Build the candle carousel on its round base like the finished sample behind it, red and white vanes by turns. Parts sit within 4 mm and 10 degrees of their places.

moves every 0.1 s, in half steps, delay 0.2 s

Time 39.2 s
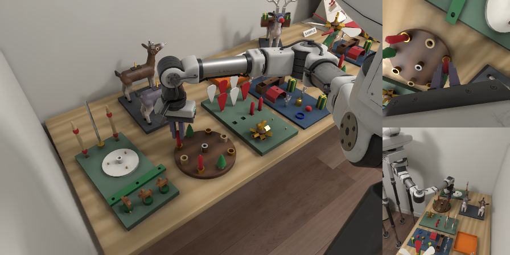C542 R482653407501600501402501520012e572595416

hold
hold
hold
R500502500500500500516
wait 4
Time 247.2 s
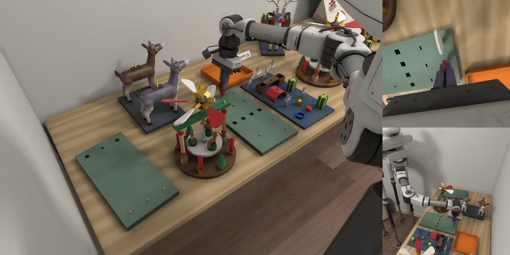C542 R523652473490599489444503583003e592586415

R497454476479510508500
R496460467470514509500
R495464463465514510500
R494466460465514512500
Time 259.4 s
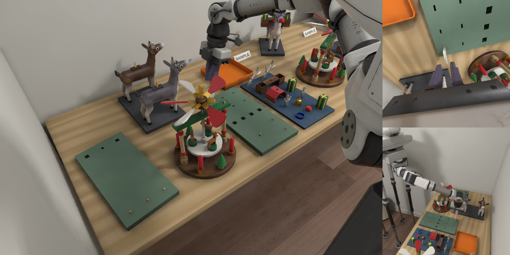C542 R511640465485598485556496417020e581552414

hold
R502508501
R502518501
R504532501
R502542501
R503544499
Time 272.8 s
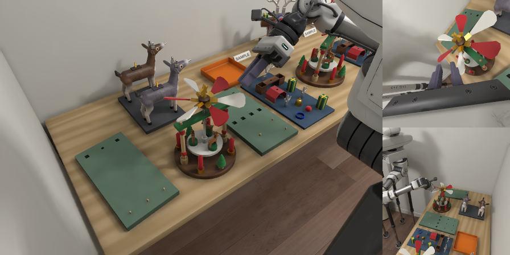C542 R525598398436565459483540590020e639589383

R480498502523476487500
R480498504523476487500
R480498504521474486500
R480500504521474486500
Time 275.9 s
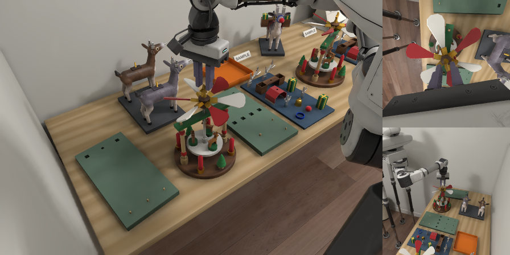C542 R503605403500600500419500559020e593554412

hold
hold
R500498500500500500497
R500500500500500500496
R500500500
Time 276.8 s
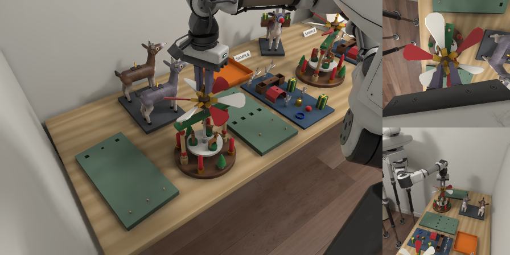C542 R503607403500600500419500559013e593554412

hold
R500500500500500500497
hold
hold
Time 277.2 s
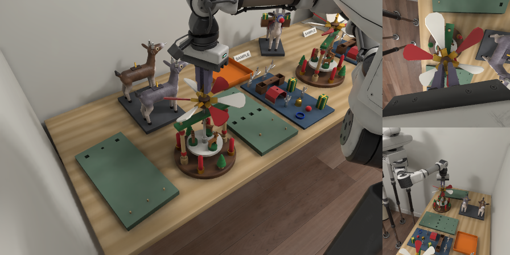C542 R503607403500600500419500559006e593554412

hold
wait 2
R501500498503500503500
R503500499504500506500
R503500497506500508500
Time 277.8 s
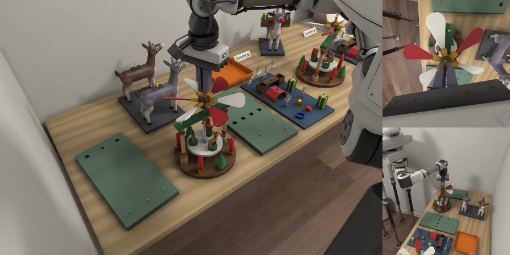C542 R503607403499600501419499559006e593554412

R503500499506502508500
R503500499504506506500
R500500500503512503500
R500500500501514503500
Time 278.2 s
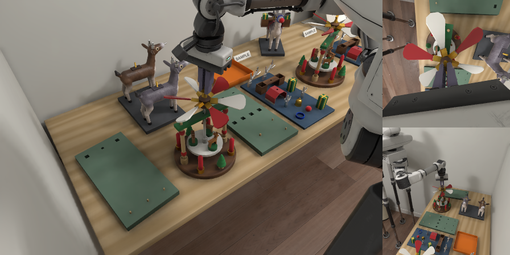C542 R504607403494600505421492560006e597555411

R500500500500512500500
hold
R500500500500502500500
R500500500
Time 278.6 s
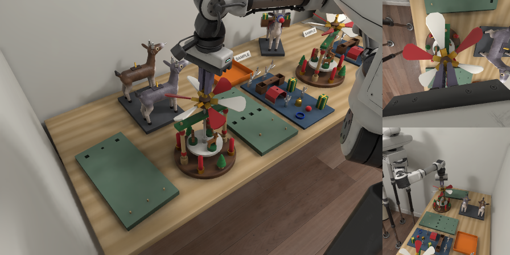C542 R504607403494600506426492566006e597554411

hold
hold
R497498501497500497500
R497498501494502494500
R497498501492506493500
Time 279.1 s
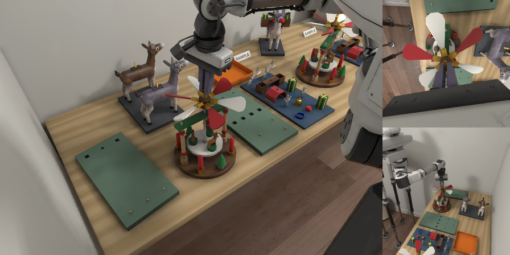C542 R503607403495600505426493567006e596554411

R497498501494514494500
R499498502497524497500
R499500502499530497500
R500502500500526500500
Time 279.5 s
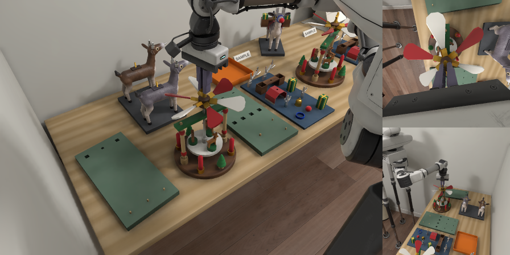C542 R503606403500600500433500574006e593552412

R500502500500518500500
hold
hold
R500500500500500500514
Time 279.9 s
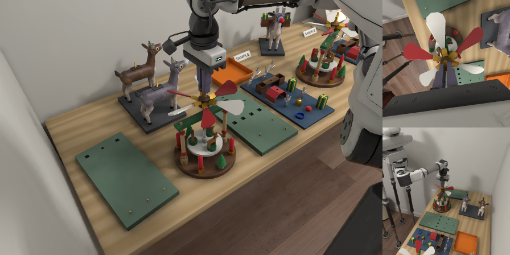C542 R503607403500600500444500583006e593551411

hold
hold
hold
hold
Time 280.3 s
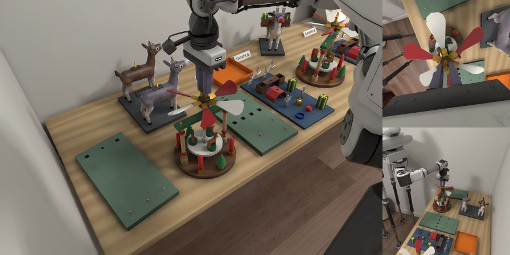C542 R503607403500600500444500583020e593551411

hold
R501486498
R501472498
R502458501
R508448502
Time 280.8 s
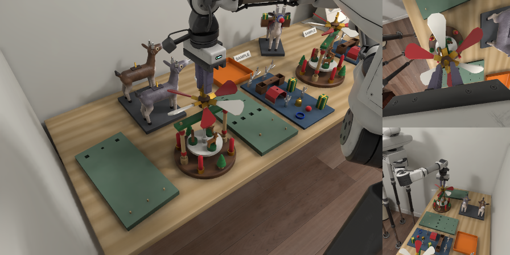C542 R503604403500600500444500583020e593550411

R530442497
R558442492
R580452480
R593468474
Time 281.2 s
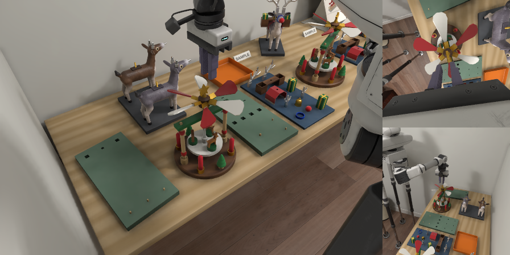C542 R510592402500600500444500583020e599545407

R594482470
R585490471
R564496479
R539500485
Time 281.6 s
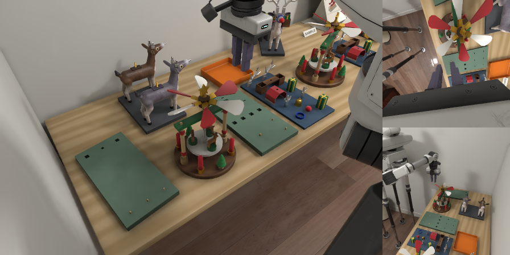C542 R529586397500600501444499583020e618547398

R517502493
hold
hold
R500500500500500500500
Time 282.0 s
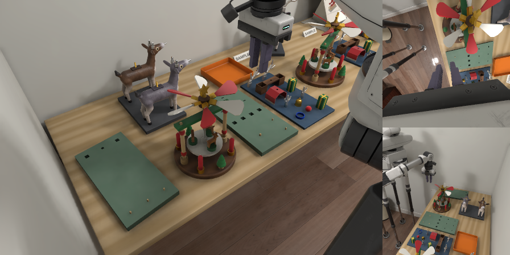C542 R534586395500600500444500583020e623548395

hold
hold
hold
hold
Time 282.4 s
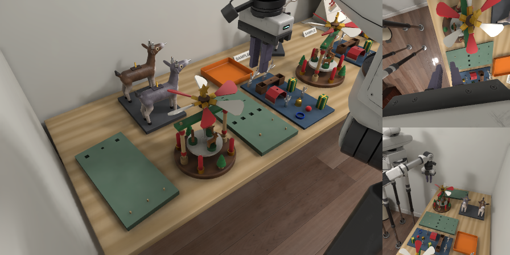C542 R534586395500600500444500583020e623548395

hold
hold
hold
hold
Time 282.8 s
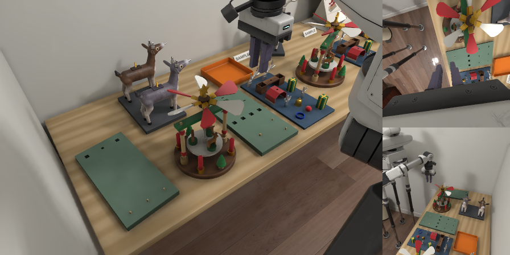C542 R534586395500600500444500583020e623548395

done
